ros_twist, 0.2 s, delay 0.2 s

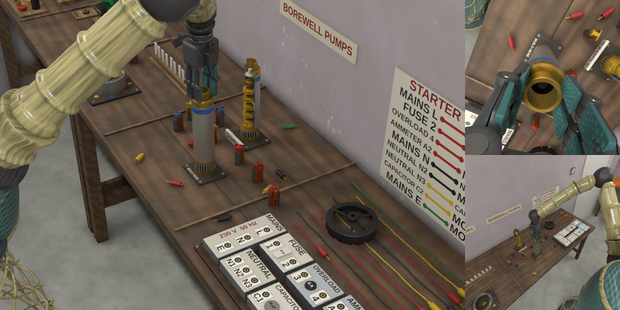R 674 -195 273, 0 0 -100, 100 -3 0, 39. Base. Camera -386 -1409 1248, 56 58 -59, 72 -70 -1

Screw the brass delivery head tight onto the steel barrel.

twist: {linear: {x: 0.000, y: 0.000, z: 0.000}, angular: {x: 0.00, y: -0.02, z: -1.95}}
gripper: {position: 0.029}
cmd_vel: {linear: {x: 0.000, y: 0.000}, angular: {z: 0.00}}
